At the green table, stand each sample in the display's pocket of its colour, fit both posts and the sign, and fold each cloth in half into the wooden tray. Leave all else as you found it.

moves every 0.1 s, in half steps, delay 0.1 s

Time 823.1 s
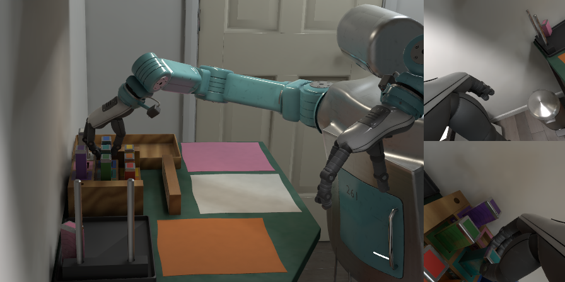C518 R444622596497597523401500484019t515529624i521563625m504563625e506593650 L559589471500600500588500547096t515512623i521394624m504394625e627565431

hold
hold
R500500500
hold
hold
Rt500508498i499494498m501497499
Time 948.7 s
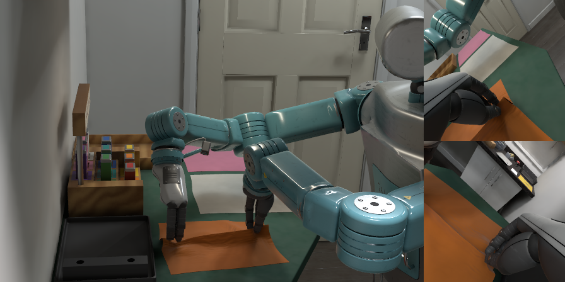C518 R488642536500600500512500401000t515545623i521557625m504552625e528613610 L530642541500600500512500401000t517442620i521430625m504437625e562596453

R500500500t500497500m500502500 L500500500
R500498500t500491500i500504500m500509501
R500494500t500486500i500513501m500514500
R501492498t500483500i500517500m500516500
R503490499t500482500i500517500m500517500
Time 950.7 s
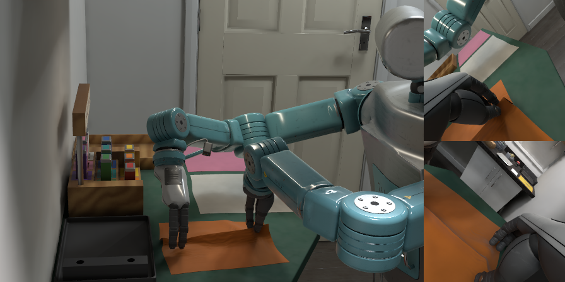C518 R489643535500600500512500401051t515514625i522580625m504580625e528614610 L530642541500600500512500401000t517442620i521430625m504437625e562596453

R500508500
R500506500
hold
hold
hold
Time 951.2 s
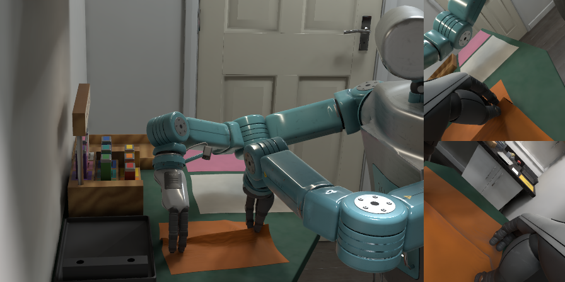C518 R489645535500600500512500401051t515514625i522580625m504580625e528615610 L530642541500600500512500401000t517442620i521430625m504437625e562596453

R500502500
R500504500
R500506500
R500506500
R500506500
R500506500
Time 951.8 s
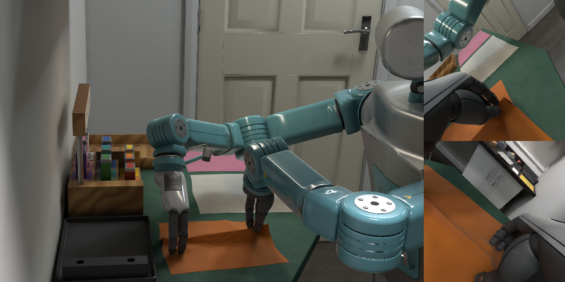C518 R489646535500600500512500401051t515514625i522580625m504580625e528615610 L530642541500600500512500401000t517442620i521430625m504437625e562596453

R500508500m501500500
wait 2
Rt500499499
hold
Ri499501500
Rt500501500i499499500m500500501
Rt500505500i499495500m500496500
Ri500495500
Ri500495500m500495500
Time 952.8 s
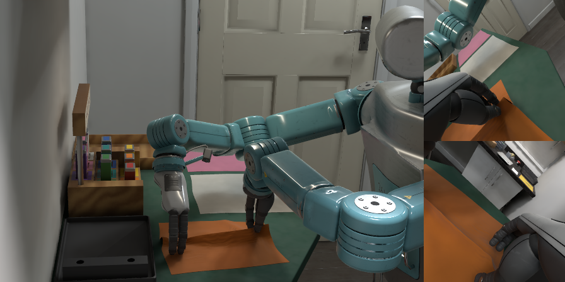C518 R489646535500600499512499401050t515514624i521578625m504579625e528616610 L530642541500600500512500401000t517442620i521430625m504437625e562596453

Rt500505500i500495500
Ri500495500m500495500
Rt500504500i500495500m500495500
Rt500504500i500494499m500495500
Rt500504500m500496500
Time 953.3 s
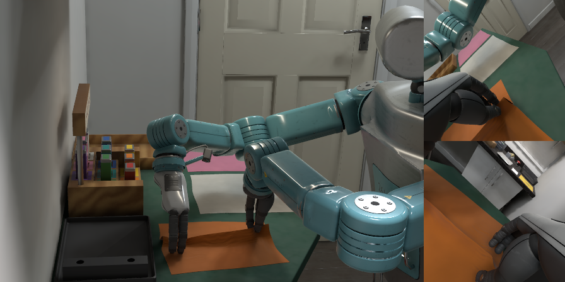C518 R489646535500600499512499401042t515518624i521576626m504573625e528616610 L530642541499600500512500401000t517442620i521430625m504437625e562596453

R501506503t500504500m500495500
Rt500504500i500496500
Rt500504500m500495500
Rt500505500i500497501m500499500
Rt500505500i500496500
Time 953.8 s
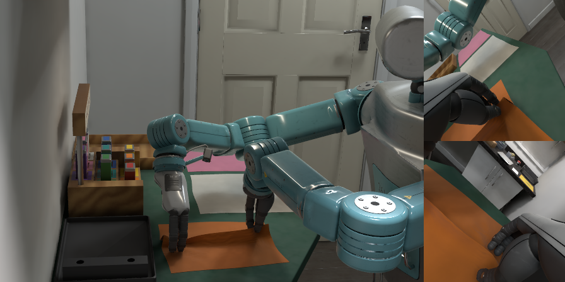C518 R489646535500600500512500401033t515521624i521569625m504569625e528616610 L530642541500600500512500401000t517442620i521430625m504437625e562596453

R499508502t500505500i500495500m500501500
Rt500506500i500494500
Rt500506500
R500506500t500502500i500495500
Ri500494500
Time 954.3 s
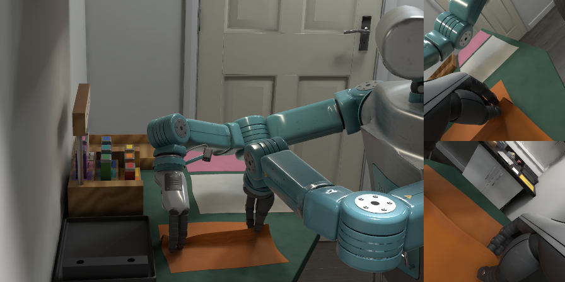C518 R489646535500600500512500401028t515523625i521562626m504571625e528616610 L530642541499600500512500401000t517442620i521430625m504437625e562596453

Ri500494500
Ri500494500
R500506500i500493500
Ri500492499
Ri500491498
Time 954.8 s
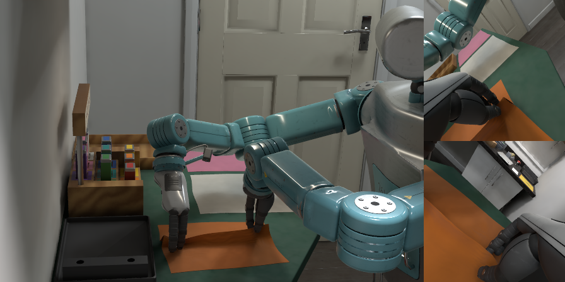C518 R489646535500600500512500401024t515524625i521556627m504570625e528616610 L530642541500600500512500401000t517442620i521430625m504437625e562596453

Rt500507499m500498500
Rt501514497i499490496m500495499
Rt502521494i499488495m500493498
Rt502519494i499489495m500492498
R499506502
